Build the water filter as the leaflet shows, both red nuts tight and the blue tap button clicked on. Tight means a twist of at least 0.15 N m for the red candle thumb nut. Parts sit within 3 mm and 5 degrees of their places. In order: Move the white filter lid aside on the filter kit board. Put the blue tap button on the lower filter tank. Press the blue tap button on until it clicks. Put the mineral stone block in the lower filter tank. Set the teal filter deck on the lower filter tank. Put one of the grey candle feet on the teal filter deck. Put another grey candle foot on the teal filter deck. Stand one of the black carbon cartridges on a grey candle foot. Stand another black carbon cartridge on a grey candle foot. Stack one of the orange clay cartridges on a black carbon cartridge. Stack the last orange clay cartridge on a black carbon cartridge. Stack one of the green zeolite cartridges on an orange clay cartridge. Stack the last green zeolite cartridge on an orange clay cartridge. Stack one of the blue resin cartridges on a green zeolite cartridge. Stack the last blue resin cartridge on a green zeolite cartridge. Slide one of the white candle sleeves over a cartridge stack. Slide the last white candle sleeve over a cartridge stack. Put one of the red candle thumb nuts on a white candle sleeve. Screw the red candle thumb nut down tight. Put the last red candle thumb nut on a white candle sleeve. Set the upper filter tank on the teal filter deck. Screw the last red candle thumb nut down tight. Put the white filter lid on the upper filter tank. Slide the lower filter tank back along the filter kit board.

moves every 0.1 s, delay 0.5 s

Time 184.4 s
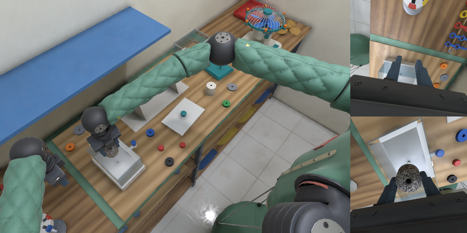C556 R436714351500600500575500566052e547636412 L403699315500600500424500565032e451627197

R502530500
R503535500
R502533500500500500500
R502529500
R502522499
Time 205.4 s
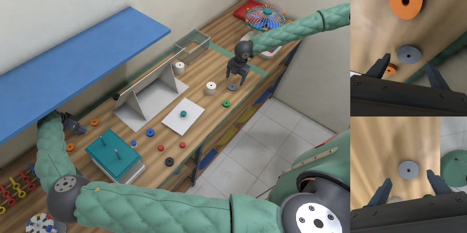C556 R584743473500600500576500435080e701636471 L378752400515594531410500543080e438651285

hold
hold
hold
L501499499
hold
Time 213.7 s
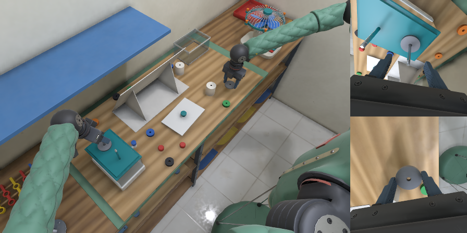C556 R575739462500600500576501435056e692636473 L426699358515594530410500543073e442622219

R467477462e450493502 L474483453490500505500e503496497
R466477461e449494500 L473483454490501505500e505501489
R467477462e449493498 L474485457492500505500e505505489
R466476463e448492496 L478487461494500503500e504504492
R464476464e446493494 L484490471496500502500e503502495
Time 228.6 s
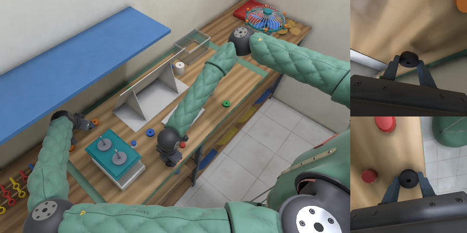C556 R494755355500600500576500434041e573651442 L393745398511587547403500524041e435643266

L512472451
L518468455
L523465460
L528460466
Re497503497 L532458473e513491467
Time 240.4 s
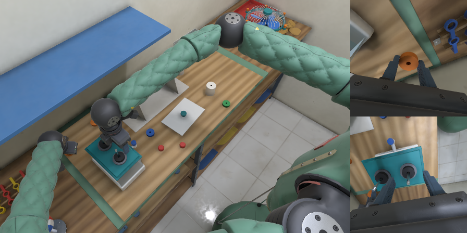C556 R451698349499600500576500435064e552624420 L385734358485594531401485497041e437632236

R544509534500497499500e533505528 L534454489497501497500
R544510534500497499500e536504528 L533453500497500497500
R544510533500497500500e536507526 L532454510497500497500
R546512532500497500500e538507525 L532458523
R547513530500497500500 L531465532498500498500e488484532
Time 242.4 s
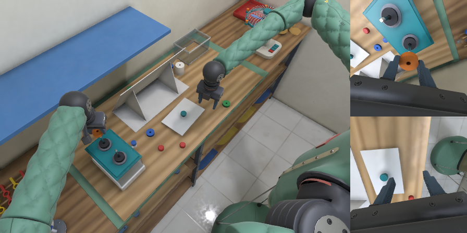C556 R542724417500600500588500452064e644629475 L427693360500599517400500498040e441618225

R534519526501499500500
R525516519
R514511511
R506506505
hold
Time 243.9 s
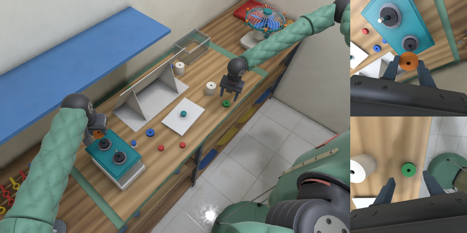C556 R571741441500600500590500456064e683637475 L427696360500599517400500498040e440620226

L501521499
L502513500500500501517
L502504500
hold
hold
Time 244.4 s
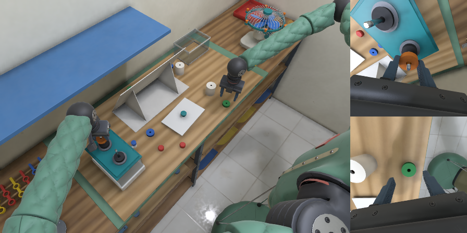C556 R571741441500600500590500456064e682636475 L427708360500599517400500498040e440622227

hold
hold
hold
hold
hold
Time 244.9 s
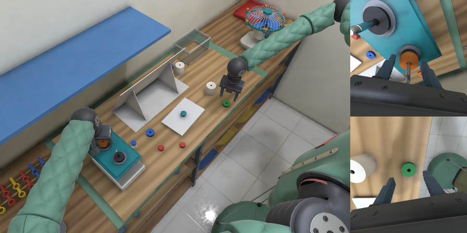C556 R571741441500600500590500456064e682636475 L427713360499599517400500498057e439624228

L501499500
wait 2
L502498500
L502497500
L502491500
L501484500
L501473500
L501465498500500500507e500491503
L500466492e502489495
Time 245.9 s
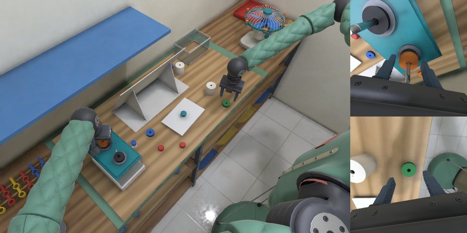C556 R571741441500600500590500456064e682636475 L427713360499599517400500498057e439624228

L496475482
L490490469
L483501458500501500500
R501499499 L478514456501503500500
L474523461501504500500
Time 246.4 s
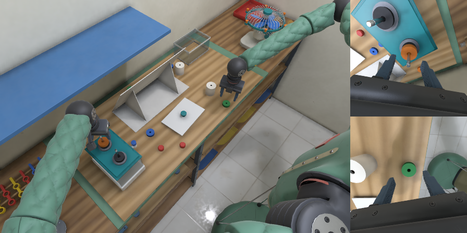C556 R571741441500600500590500456064e682636475 L427702359499599517400500498062e440622226

L470530471502506500500e504508489
L469534482502507500500
L467538492502507500500
L467540500502508500500
L468540508503509500500
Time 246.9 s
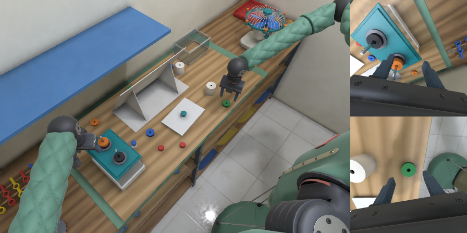C556 R571741441500600500590500456064e682636475 L419702341500598518400500501064e445624211

L470539515503509500500e485508541
L473536522503509500500e483508547
L475533528503509500500e484511553
L479532535503509500500
L483528542504509500500
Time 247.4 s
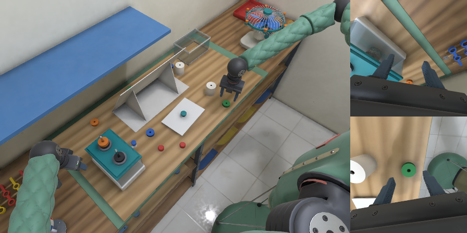C556 R571742441500600500590500456064e682636475 L401722336504598522401500515064e445629210

L490522547503509500500
L496516550503508500500e493520560
L502509554503508500500e495516562
L507504554503507500500
L512500555502507499500
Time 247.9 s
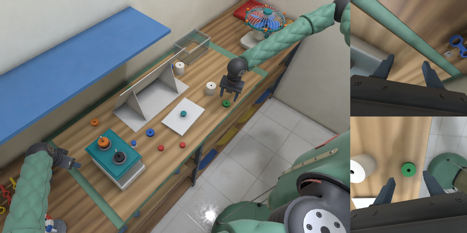C556 R571742441500600500590500456064e682636475 L387742349509596526405501531064e438634230

L513497554502506499500
L515495553e504510555
L517494551e505506555
L518492550500501501500e507506553
L516495542e508510548
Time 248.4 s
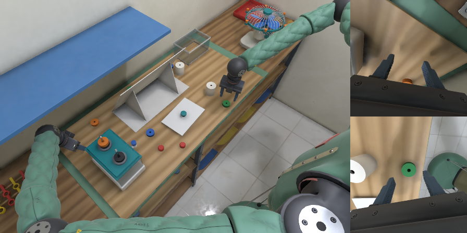C556 R571742441500600500590500456064e682635475 L386749377515595529410500545064e435642257

L513498531e508511538
L508501518e507510528
L504501506
hold
hold
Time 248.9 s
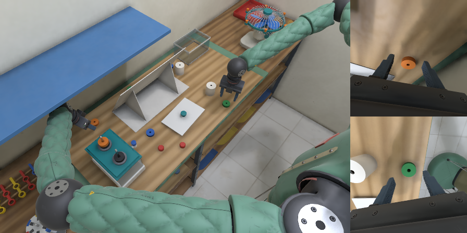C556 R571742441500600500590500456064e682635475 L393747404517594529413500549064e436645280

hold
hold
hold
hold
hold
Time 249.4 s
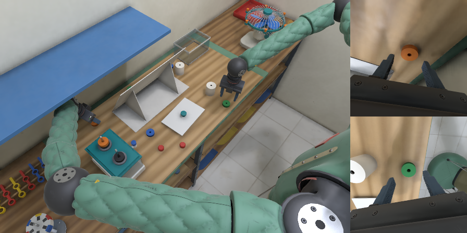C556 R571742441500600500590500456064e683636475 L396748411516594529413500549064e438646288

hold
L500505498
L501512499501499500500
L501515499
L501512499500500500500
L501506499
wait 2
L501497499500500500467
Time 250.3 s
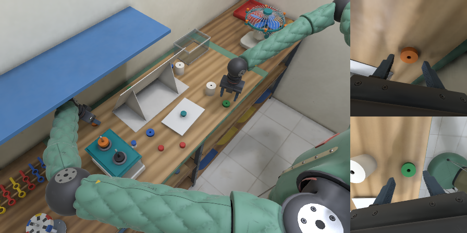C556 R572742441500600500590500456064e682636475 L396751411516594530413500549064e438648288

L501498499
hold
hold
hold
hold
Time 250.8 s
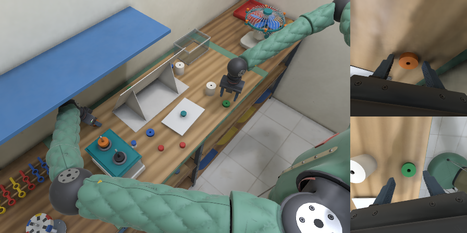C556 R571742441500600500590500456064e682636475 L396755411517594530413500549064e439650289

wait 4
L501492499
L504485499e502496507
L514476496e499488498
L527471494e497484491
L538470490500500500500e496482484
L546473488e496483484
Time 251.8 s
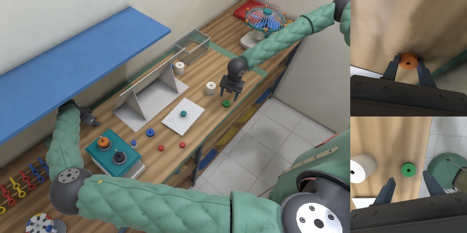C556 R571742441500600500590500456064e682636475 L396755411517594530413500549040e439650289

L549477486e497485485
L551479485e498485485
L551479484e498486486
Re494502501 L552481483e499488486
L551481482e500489487
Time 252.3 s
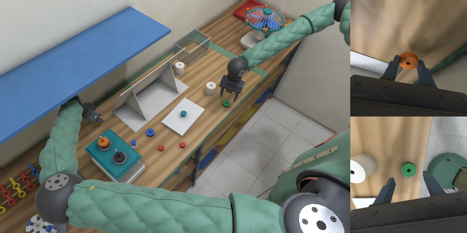C556 R571742441500600500590500456064e682635475 L406744408516594530413500548040e436641281

Re494503502 L550479481e499488487
L550479479e500489486
L547475478e500488486
L545477474e501490484
L541471472e502488481
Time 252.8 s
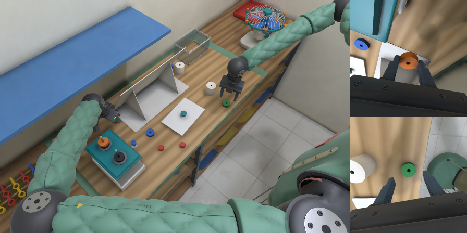C556 R571742441500600500590500456064e682635475 L432733401516594530413499548040e435630268

L534468469
L527463467
L518460464
L509459464e506491462
L500458462e509491461
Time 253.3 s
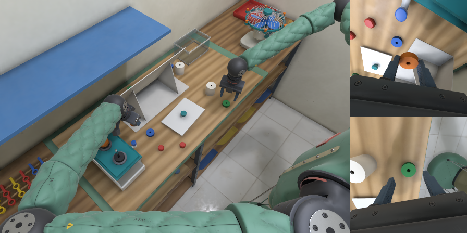C556 R571741441500600500590500456064e682635475 L456722390516594530412499548040e435622256

L493457462
L486460464
L479460465
L472465466
L468471468e511504470
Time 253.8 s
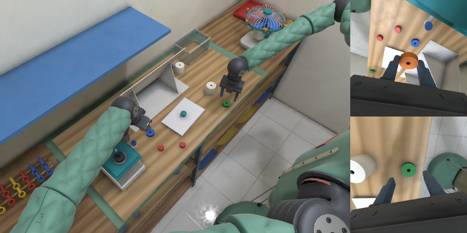C556 R571742441500600500590500456064e682636475 L469704373516594530412499548040e438617236

L468485474e508504480
L469500480e505504487
L476519487
L484530494
L493530497
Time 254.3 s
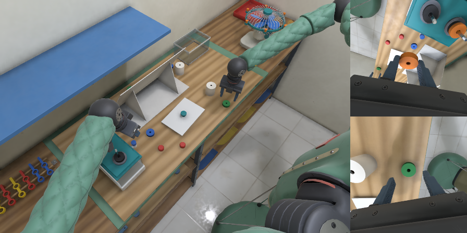C556 R571741441500600500590500456064e682636475 L460684354517594530413500549040e445618211

L499519499
L502508499
hold
L502498500
hold
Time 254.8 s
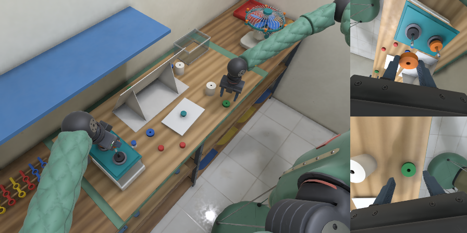C556 R571742441500600500590500456064e682636475 L446687344517594530413500549040e449622203

hold
hold
hold
L502498500
hold
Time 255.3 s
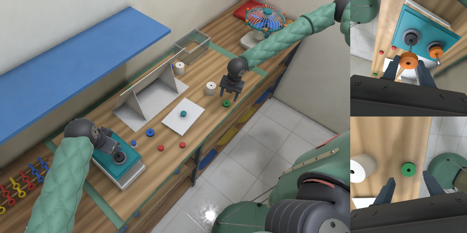C556 R571741441500600500590500456064e682636475 L445693344517594530413500549040e449623203

hold
R502506500 L502504500
R502514500 L502510499
R501523499 L501513499
R501529499 L501513500
R502526499 L501517500
R502517500500500500467 L502522500
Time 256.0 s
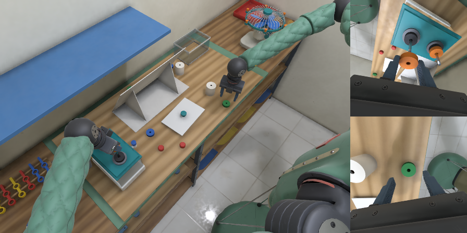C556 R571742441500600500590500456064e682636475 L445693344517594530413500549040e449623203

R501507500 L502525499e495500511
R501502500e494501501 L502526499e494500513
Re494498501 L501520500
L501512500500500500516
L501505500
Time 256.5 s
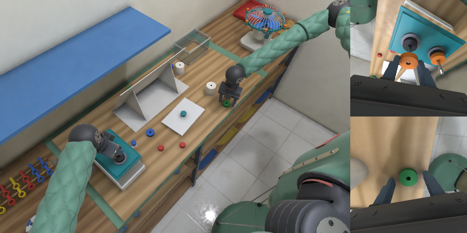C556 R571754441500600500590500456064e680642475 L445702344517594530413500549040e448625204

hold
hold
hold
hold
R501493499 L502491500
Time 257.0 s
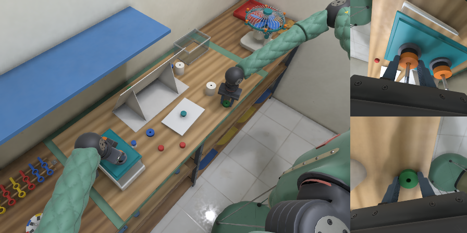C556 R571755441500600500590500456040e678642475 L445713344517594530413500549040e447626206

R499485498 L502483500
R492473494 L502471499
R483464488 L501463497
R473461482500498500500e471484504 L499464490499500501500
R466464478500495500500e461485504 L496472480497500502500
R460466475500492500500e453486501 L493481465494500504500e510501481
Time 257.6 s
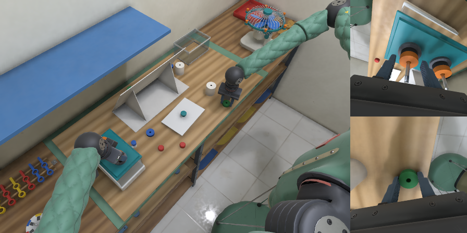C556 R571754441500600500590500456040e679642475 L445711344517594530413500549056e447626206

R459470473499490500500e450489501 L491490451491500505500
R457469473500488501500 L493494444489500506500
R460474473500487500500 L498499442489500506500
R458473473500486500500 L502501443489500506500
R458474474500485500500e446489492 L505504445489500506500
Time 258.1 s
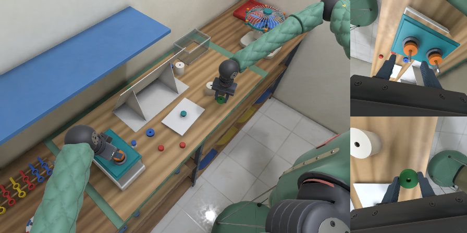C556 R558737433500600500592500461040e669635476 L444696338515595527413500549056e450625200

R457474474500484501500e447488490 L505507448490500505500
R457474474499484501500e449490488 L503508453492500504500e521517476
R457473474500483501500 L502507465
R458474475500483500500 L502503479498500501500
R455475474500482500500 L502501490
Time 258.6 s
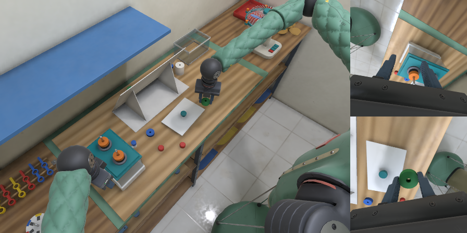C556 R536722418501600500598499483040e644629475 L441695310505599510413500549056e461632182

R454480474500482501500 L502499497
R454483475500482501500e450497478
R453484475500482501500e449498475
R451484473500482501500e448499472
R452485473500482501500e449502470
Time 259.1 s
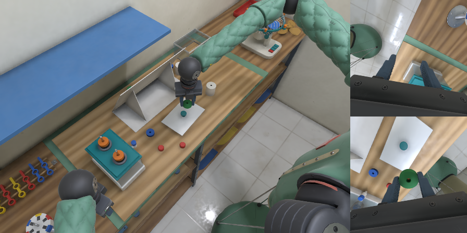C556 R512709405500600500599500513040e619622469 L442699291500600500413500549056e472641168

R453486474500483500500e452502469
R452487473500483501500
R452488473500484501500
R453489475500486501500
R452489474500487501500
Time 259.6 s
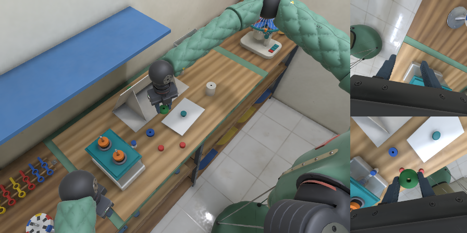C556 R486701391500600500589500545040e594620458 L442699291500600500413500549056e473641168

R452490473500487501500
R452491473501488501500
R452492474501490501500
R455494475500493501500
R459497477500496501500
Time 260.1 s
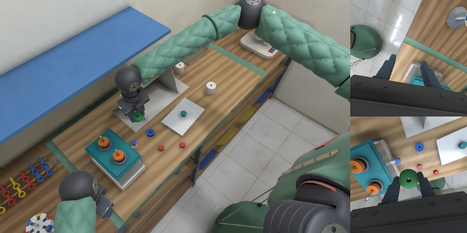C556 R460695377500600499573500569040e572620441 L442699291500600500413500549056e473641168

R471501484
R483503491
R494502497
hold
R502499501500500500500
